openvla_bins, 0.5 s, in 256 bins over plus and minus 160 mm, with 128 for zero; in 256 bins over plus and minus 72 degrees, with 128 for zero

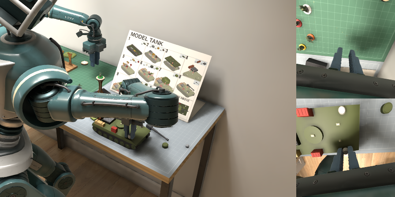R -68 135 1268, -6 82 57, 92 26 -28, 13. L -261 -174 1657, -8 83 55, 62 -39 68, 18. Base. Camera 888, 7 -83 -56

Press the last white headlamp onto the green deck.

127 131 130 129 121 124 20 128 128 128 128 128 128 42 128 128 128
